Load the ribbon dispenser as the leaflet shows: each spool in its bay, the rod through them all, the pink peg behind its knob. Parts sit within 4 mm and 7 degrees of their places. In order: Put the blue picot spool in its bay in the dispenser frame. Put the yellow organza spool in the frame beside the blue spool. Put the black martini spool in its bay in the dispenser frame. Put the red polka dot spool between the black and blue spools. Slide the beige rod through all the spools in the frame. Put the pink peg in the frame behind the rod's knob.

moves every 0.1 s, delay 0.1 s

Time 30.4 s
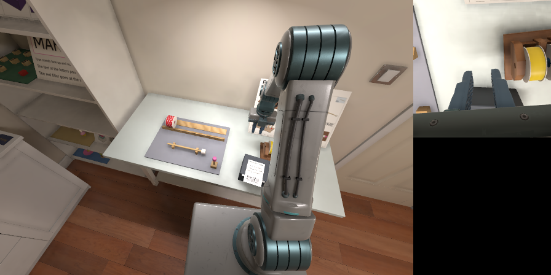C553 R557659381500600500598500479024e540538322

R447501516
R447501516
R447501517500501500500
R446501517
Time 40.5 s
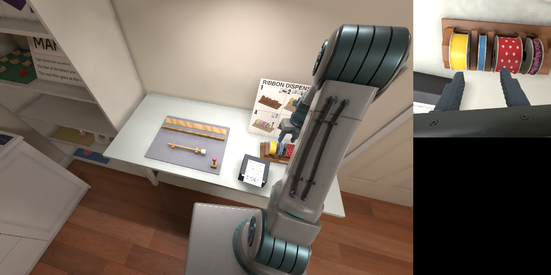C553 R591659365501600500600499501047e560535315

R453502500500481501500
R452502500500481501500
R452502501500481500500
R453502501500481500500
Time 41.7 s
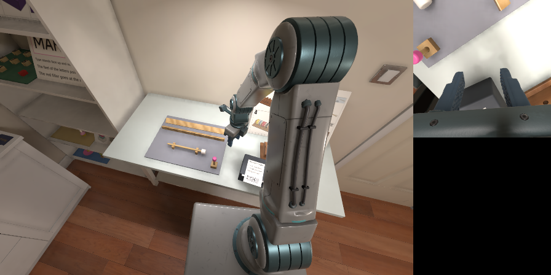C553 R531661365501600500565500576047e538532313

R453502501500481501500
R454502500500481501500
R456501500500482500500
R465501500500486500500
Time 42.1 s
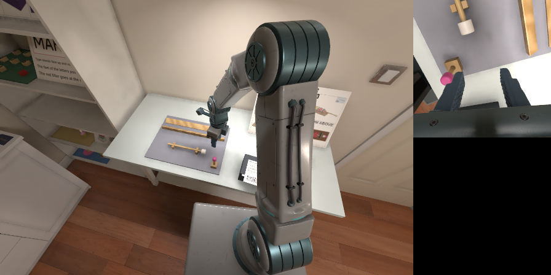C553 R512662366500600500541500591047e531534315

R475501500500490500500
R488501500500495500500
R496500500500498501500
hold
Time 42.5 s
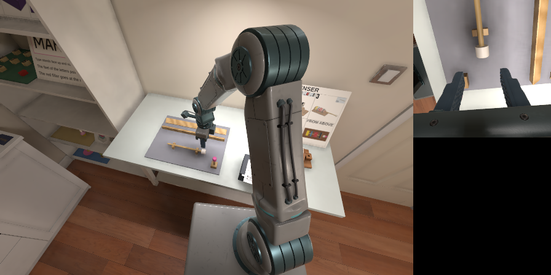C553 R500662366501600500526500597047e526536316

hold
R499508501
R498518501
R498530501500499500500
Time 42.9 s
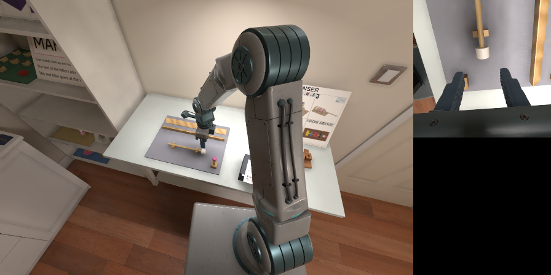C553 R500663366500600500526500597047e526536317

R498537501
R499539501
R499536501
R500529500
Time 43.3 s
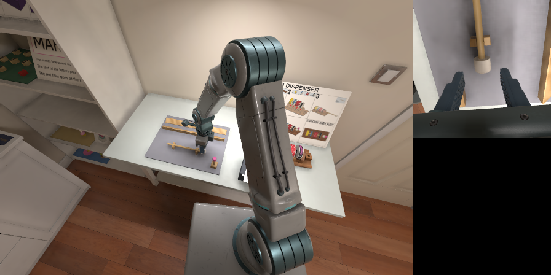C553 R499678366500600500525500597047e522544326

R500521500
R500510500
R500503500
hold
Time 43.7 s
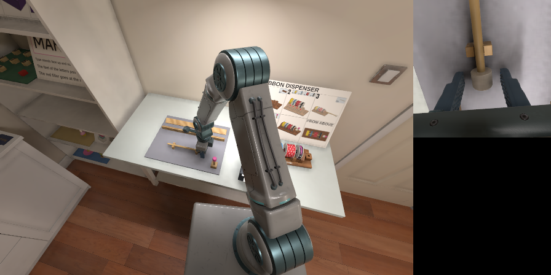C553 R499687366500600500525500597047e520550331

hold
R500500500500500500460
R500500500500500500460
R500500500500500500460
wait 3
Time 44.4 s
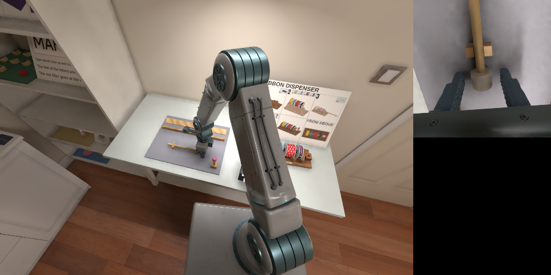C553 R499687366500600500525500597025e520550331

R500499500500500500475
hold
R500494500
R500484500
R501469500
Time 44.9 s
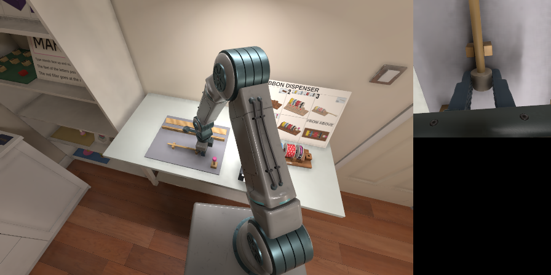C553 R499686366500600500525500597024e520550330

R502456499
R510452498e514471471
R523457497500499500500e519473471
R537470496e525479478
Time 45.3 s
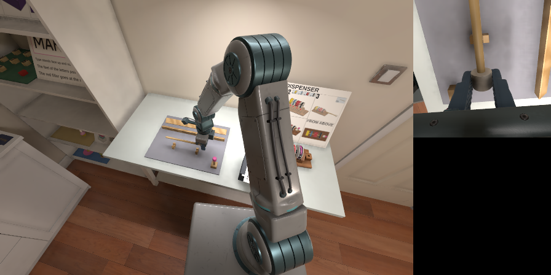C553 R501670366500600500525500597024e525539321

R549485495
R554495495
R555499495500499499500
R555500495
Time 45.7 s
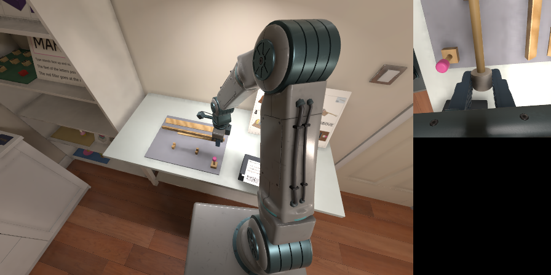C553 R519662364499600500524500597024e536533314

R555499495500499500500
R555499495
R555500494500499500500
R555500495
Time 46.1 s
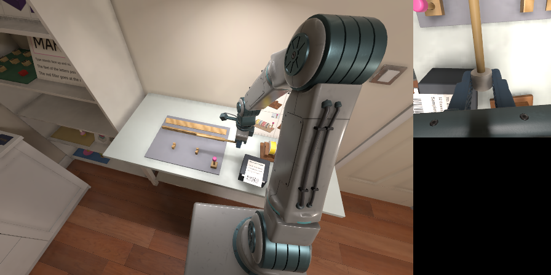C553 R545661362499600500523500597024e551531311

R556499495
R556499494
R555500494500499499500
R555500495
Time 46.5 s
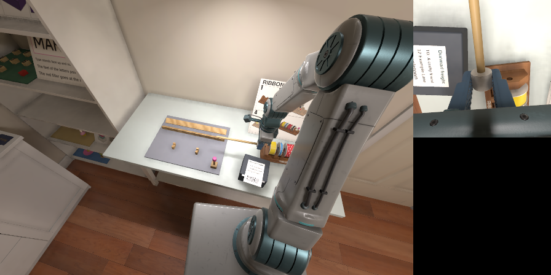C553 R566661360499600500522500598024e559531309

R555500495
R555499494500499500500
R555499494
R555499495
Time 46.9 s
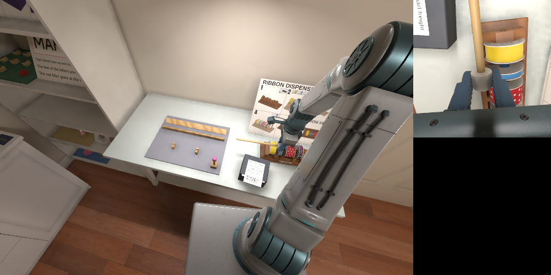C553 R589661358500600500520500598024e571533307

R555500495
R555500495500499499500
R553500494
R546499495e520511499
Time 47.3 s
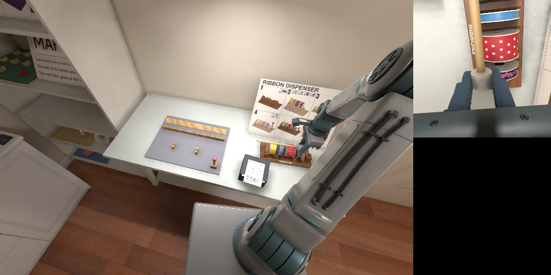C553 R613661356500600500519500598024e582537305

R535499497500500500500e514509500
R521500498
R509500499
hold
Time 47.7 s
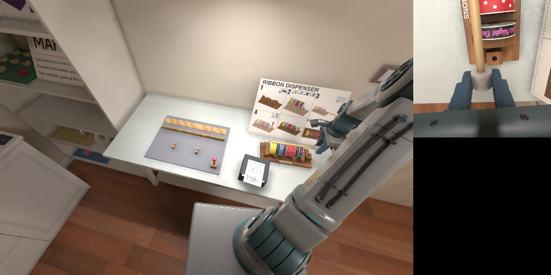C553 R628661354500600500519500598024e589540305

hold
hold
hold
R509500500
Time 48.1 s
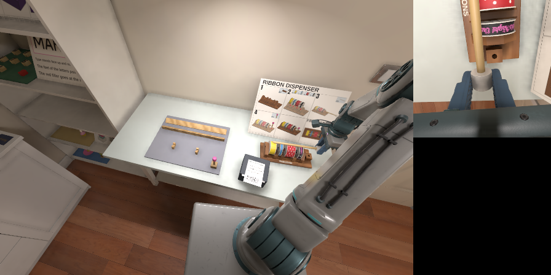C553 R628661354500600500519500598024e589540305

R521502499
R535504498
R544504498
R549504498500499500500
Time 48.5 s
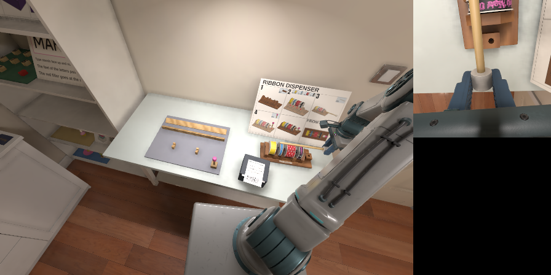C553 R639662354500600500519501598024e594543305

R551504497
R552505497
R551506497
R549511497
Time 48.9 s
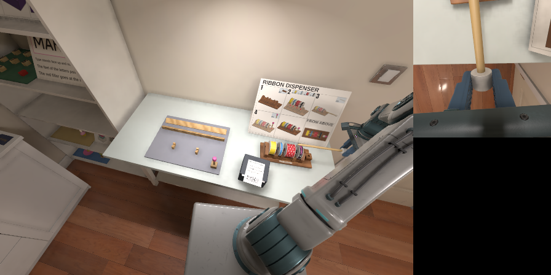C553 R660664353499600499518501598024e605553305

R546517496
R537525495
R524530496
R506529499
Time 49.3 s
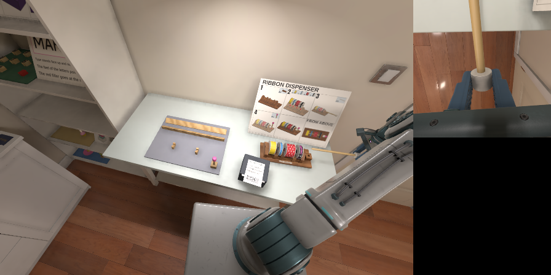C553 R678672351499600499518501598024e616568305

R491522502
R482512504
R480504504
R482500503
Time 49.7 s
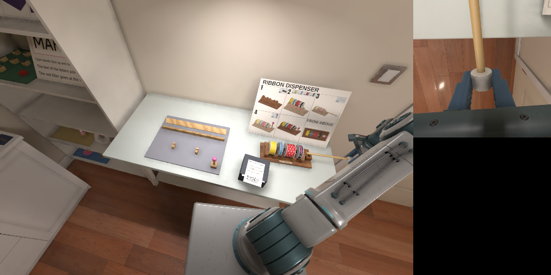C553 R674680352500600500518500598024e618572307

R484499503
R490500502
hold
hold
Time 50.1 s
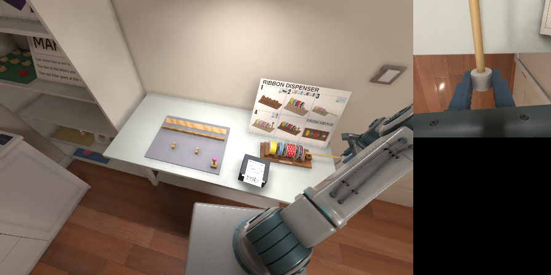C553 R669680353500600499518501598024e615569308

hold
R490499502
R480499504
R469499506
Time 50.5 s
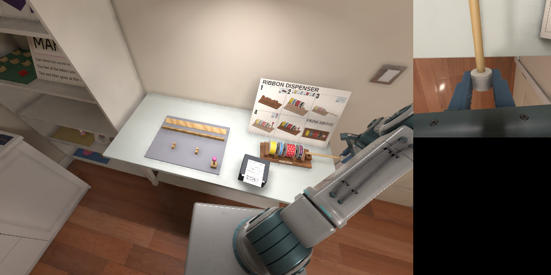C553 R665680353500600500518500598024e613566308

R463500507
R459500507
R458500508
R458500508
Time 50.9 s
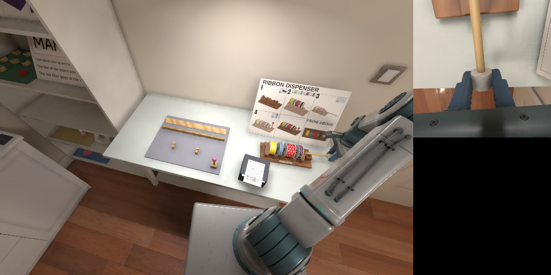C553 R651680356500600500518500598024e608561310

R459500508e479486511
R465500507
R472499505
R478500504
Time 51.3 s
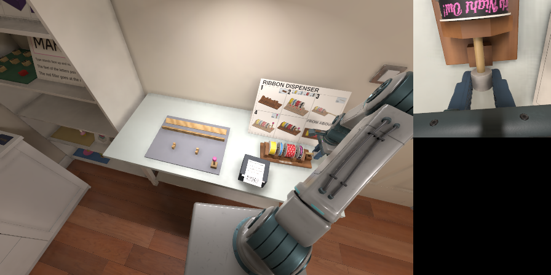C553 R635680359500600500518500598024e600555314

R482500503
R484500503
R486500503
R491500502
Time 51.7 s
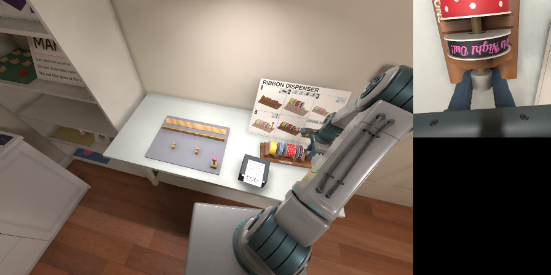C553 R627680360500600500518500598024e596553316

hold
hold
R500500499500500500514
hold
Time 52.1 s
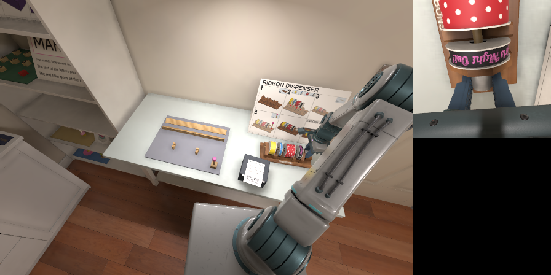C553 R626681361500600500518500598024e594553316

hold
hold
R500498500
R500490500
R500478500
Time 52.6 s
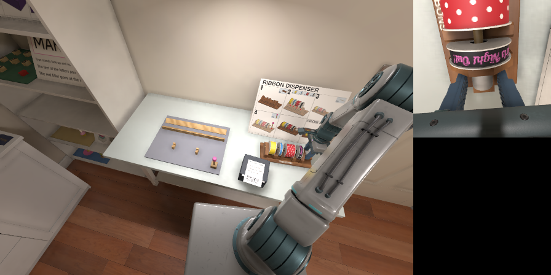C553 R626680360500600499518501598038e594552316

R499464500
R495456499
R483459498
R468468497500501500500
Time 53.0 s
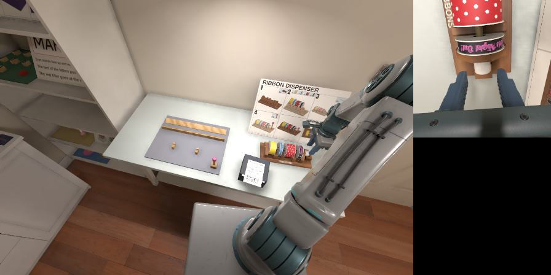C553 R625667361500600500518500598038e590545311

R456483496
R450494495
R448500495500501501500
R447500494
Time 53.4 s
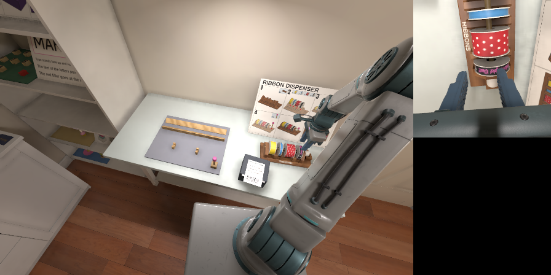C553 R609658359501600500519500598038e579535306

R447500494499501500500
R447500494499501500500
R447500495
R448500494500501501500
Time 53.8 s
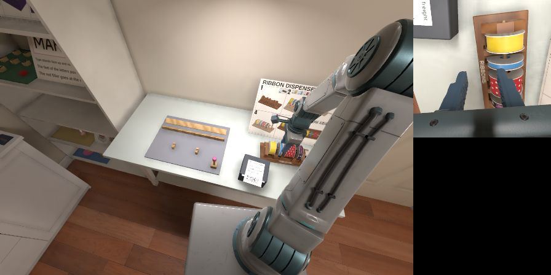C553 R583658356500600499521500598038e565530304

R448501494500501500500
R447501495500501500500
R446500494500501501500
R447500494500501501500
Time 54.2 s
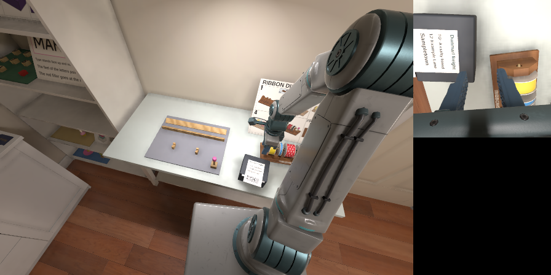C553 R564659354501600500522500598038e557528304

R447500494500501500500
R447500495500501500500
R447500495
R448500494500501501500e474500500
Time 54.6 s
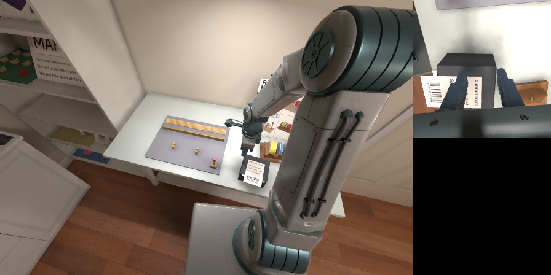C553 R541659351501600500524500597038e547526303

R449501494e474501500
R451500495500501500500e478502500
R462500496500501500500e484502501
R474500497
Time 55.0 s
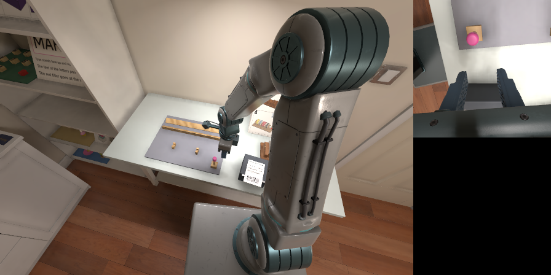C553 R520659349501600500525500597038e537526303

R486500498
hold
R500500500
hold
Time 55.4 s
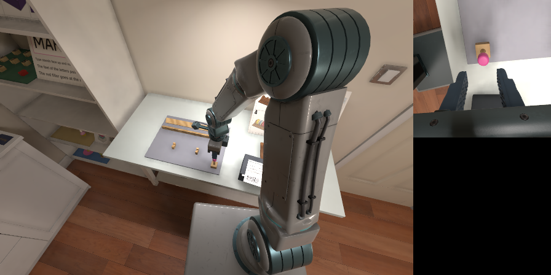C553 R513659348500600500525500597038e534527303

R500502500500500500504
R499508501
R499517502
R499526502
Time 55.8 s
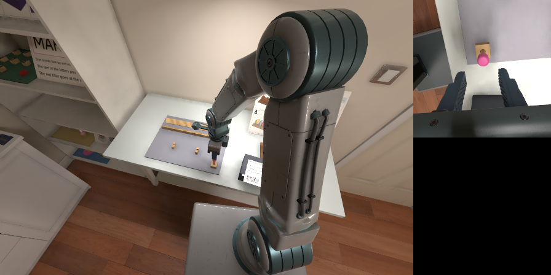C553 R513660348500600500525500597042e533528305

R499530501
R499527500
R500520500
R500511500
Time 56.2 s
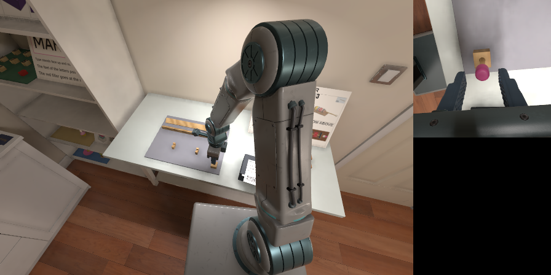C553 R512671349500600500525500597042e529533314

hold
hold
hold
R501499500500501501460
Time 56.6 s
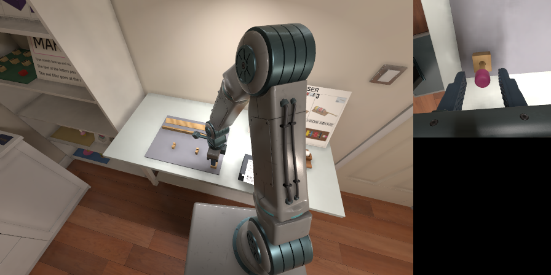C553 R512674349500600500525500597042e528535316

R500500500500501501460
R500500500500500500462
hold
R500495500
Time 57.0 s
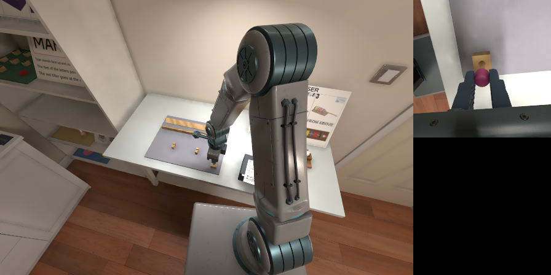C553 R512674349500600500526500597018e529535316

R500484500
R501470500
R501458499
R507453500
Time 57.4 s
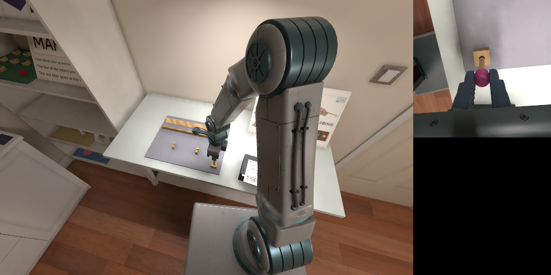C553 R512665349500600500526500597018e531531311

R517456501
R532468503
R544483504499499500500
R552495505
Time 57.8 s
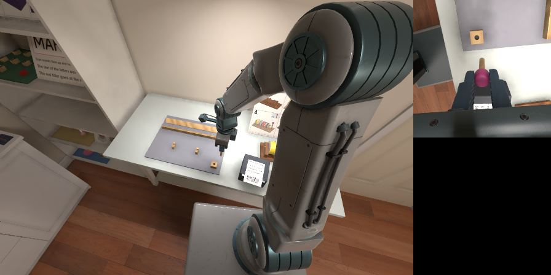C553 R522649350500600500526500597018e539523296

R555500505500499500500
R555501505
R554501505500499499500
R554501505500498499500
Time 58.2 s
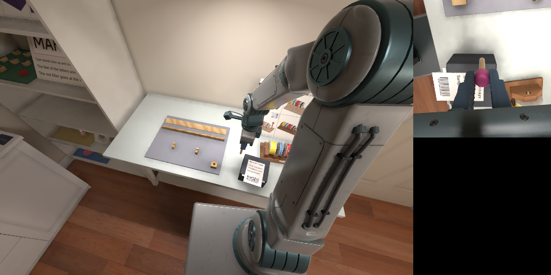C553 R544649352499600500525500597018e546523295

R554501505
R555501504
R554501504500499499500
R554500505
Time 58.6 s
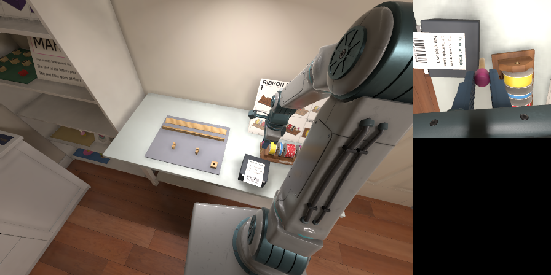C553 R567649354499600500523500597018e554524297

R554501505500499500500
R554501505
R554501504500499500500e520509510
R554501504500499499500e521510510
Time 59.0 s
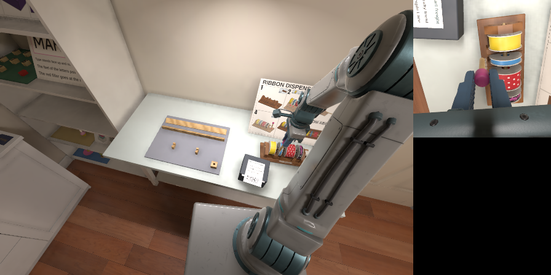C553 R590650356499600499521501598018e563527300

R553501505e524511509
R554501505500499499500e526513508
R554500505e526514508
R552502504501499500500e526516507
